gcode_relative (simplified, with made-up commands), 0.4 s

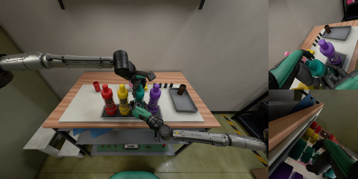R 467 -25 97, 99 1 -11, -1 100 0, 49, tips 16 13 124, 24 77 126, 7 77 125, -10 43 56, -22 42 51. L 473 -23 193, 0 1 -100, -85 52 1, 70, tips 15 -4 124, 24 -89 125, 6 -89 126, -10 -40 65, -21 -39 59. Base. Head 0 38. Camera 117 0 520, 74 0 -67, 0 -100 0

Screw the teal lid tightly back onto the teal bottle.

T1 G91 G1 X0.0 Y0.0 Z0.0 A0.0 B0.0 C0.0 S34.2
T2 G91 G1 X1.2 Y-0.3 Z0.9 A-0.2 B-0.3 C46.6 S69.1
T2 M100 (ring) 0.0 0.2 1.0
